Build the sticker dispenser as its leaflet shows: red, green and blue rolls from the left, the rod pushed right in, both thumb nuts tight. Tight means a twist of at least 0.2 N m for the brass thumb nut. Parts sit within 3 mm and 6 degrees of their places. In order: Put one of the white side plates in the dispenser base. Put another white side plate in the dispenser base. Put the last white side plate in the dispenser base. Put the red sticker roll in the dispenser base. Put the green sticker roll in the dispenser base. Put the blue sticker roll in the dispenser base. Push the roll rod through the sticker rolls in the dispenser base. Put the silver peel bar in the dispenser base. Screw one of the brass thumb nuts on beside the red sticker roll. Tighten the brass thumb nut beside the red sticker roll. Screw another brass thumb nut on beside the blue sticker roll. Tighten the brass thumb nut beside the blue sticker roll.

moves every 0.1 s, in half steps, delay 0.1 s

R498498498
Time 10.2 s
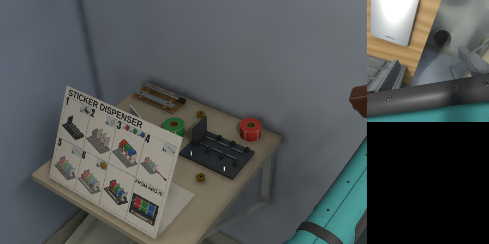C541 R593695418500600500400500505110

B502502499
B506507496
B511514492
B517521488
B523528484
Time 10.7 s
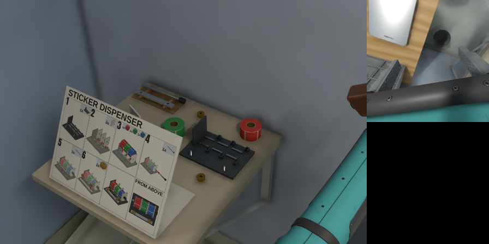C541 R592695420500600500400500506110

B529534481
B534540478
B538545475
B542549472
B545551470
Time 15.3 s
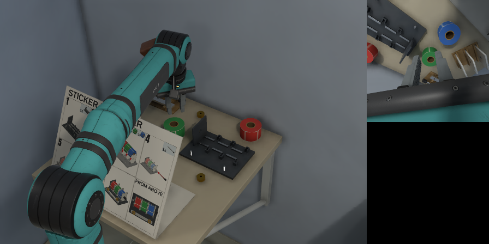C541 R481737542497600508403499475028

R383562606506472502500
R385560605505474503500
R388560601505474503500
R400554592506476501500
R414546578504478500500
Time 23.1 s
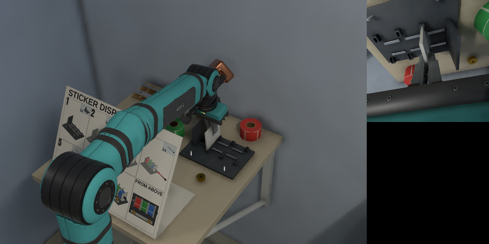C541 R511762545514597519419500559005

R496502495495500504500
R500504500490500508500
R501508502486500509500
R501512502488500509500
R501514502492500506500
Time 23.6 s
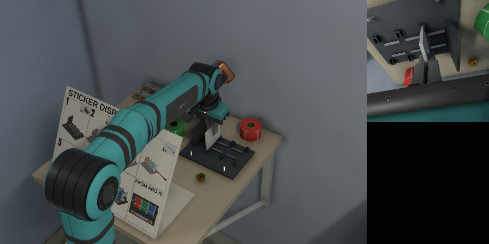C541 R512763545510598514419500559005

R500514500
R500512500
hold
hold
R499500498500500500514
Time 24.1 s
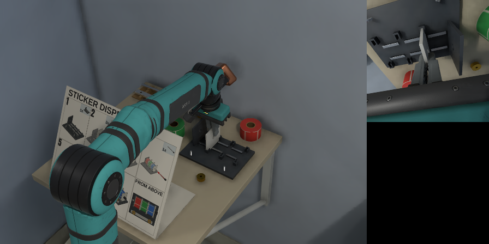C541 R512765546508599511419500559005

hold
hold
hold
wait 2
R499486498
R497472499
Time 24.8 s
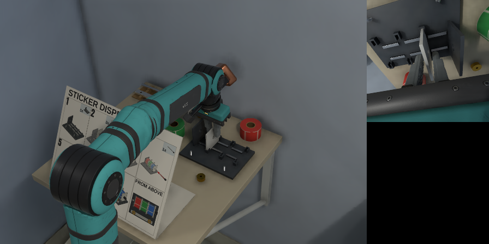C541 R512766546508599511419500559019

R493448499500498500500
R483432502500492500500
R452426510496478502500
R419432521496464502500
R383446532495448502500
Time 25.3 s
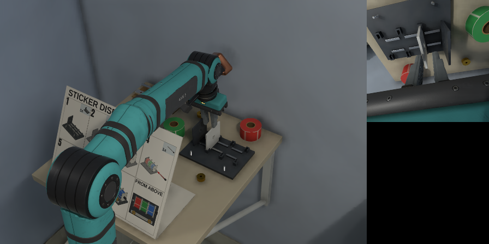C541 R508755547507599511415500553019

R361460539497438503509
R348480544497430503500
R342496546501428504500
R341510547502428502500
R341516546504428502500
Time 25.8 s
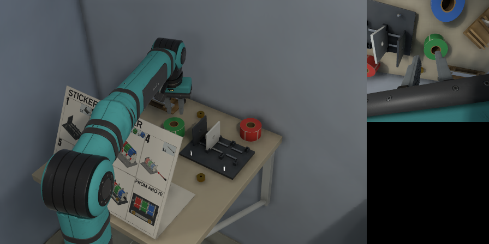C541 R479749555501599511401500510028

R342518545504428502500
R347518544504430503500
R362518539503438503500
R384514533503448503500
R414510524503462504500
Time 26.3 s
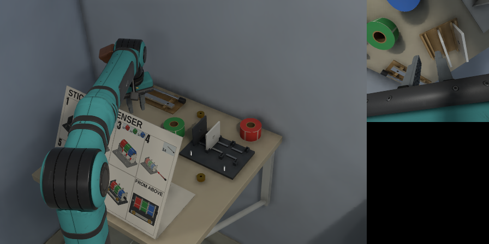C541 R448753565496599512407501462028

R443506515502474504500
R470502507
R486500502502494501500
hold
hold
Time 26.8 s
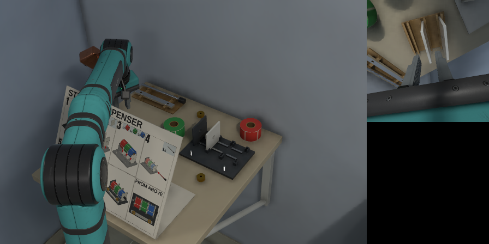C541 R439754568493599512414500449028

R501498498
hold
hold
hold
R503498497
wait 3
R501508498
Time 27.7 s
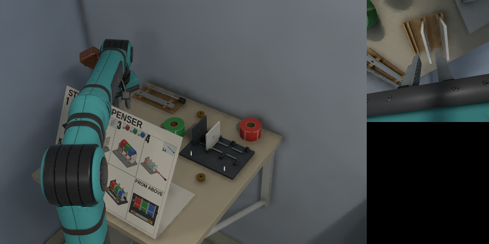C541 R439755568493599512414500449028

R501522498
R501542498501500498500
R501554498
R501554498
R501544498
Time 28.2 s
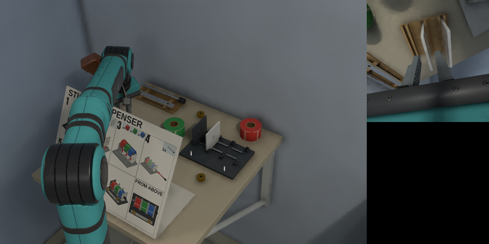C541 R439762568494599513414501449028

R501526498
hold
hold
hold
R500498497502500501472
hold
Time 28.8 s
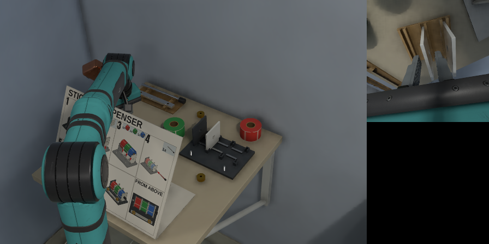C541 R439767568494599513414501449028

hold
R501496498
hold
hold
R501486498
R503472497
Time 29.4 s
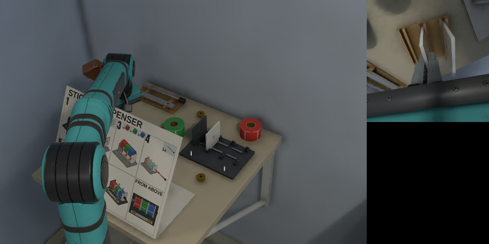C541 R439767568493599513414501449005

R507452492501502498500
R516438485500508500500
R539432468500522500500
R564432449500536500500
R589430430500552500500
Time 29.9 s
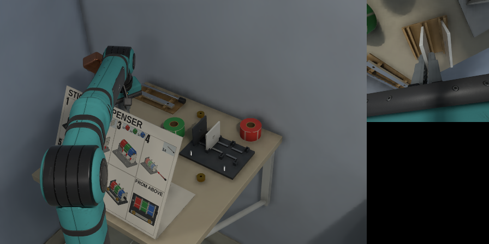C541 R441758566494599513412501453005

R607424419500560500500
R614420412500566500500
R617418410500568500500
R618418408498568499500
R618418408498568499500
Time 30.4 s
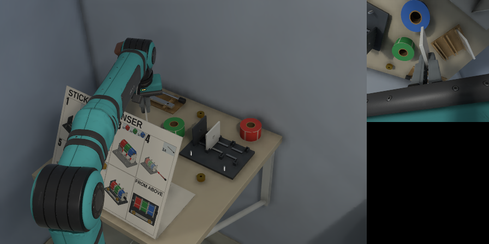C541 R462743551498599515400500492005

R621420409498568498500
R622426410500568498500
R630456424500562498500
R636494444502556498500
R630550477503540495500
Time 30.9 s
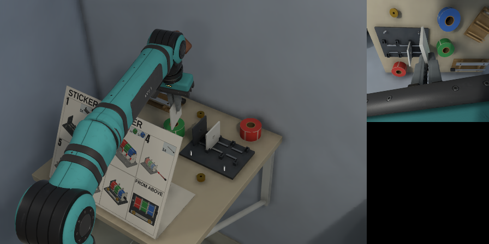C541 R484729534504599514407499536005

R619590506505526494500
R605616526506514494500
R595624534506508493500
R584614533506504493500
R569598529505504496500
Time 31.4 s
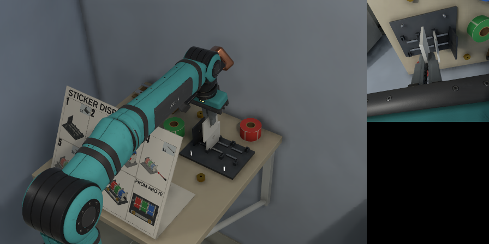C541 R511744533510598516418499557005

R550572519505502496500
R533548513
R517524506
hold
hold
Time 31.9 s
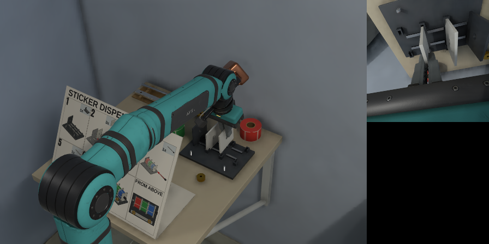C541 R522759537513597518419500559005

hold
hold
hold
R498498501
R496498499
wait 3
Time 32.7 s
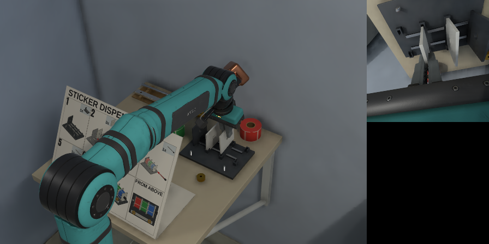C541 R522760537513597518419500559005

hold
R500504500
R500510500502502499500
R500514500
R499512498
hold
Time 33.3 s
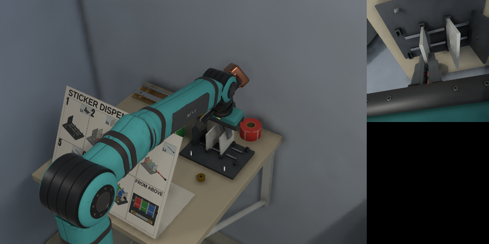C541 R522762538513597519419499559005

R497502499
hold
hold
hold
R496498495500500500500
R495498493498500501500
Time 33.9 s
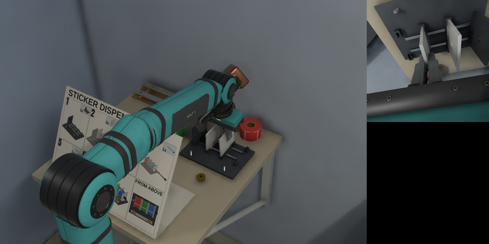C541 R522762537513597519419500559005

R496500495495500504500
R499504498490500508500
R501508502486500509500
R501512502488500509500
R501516502492500506500
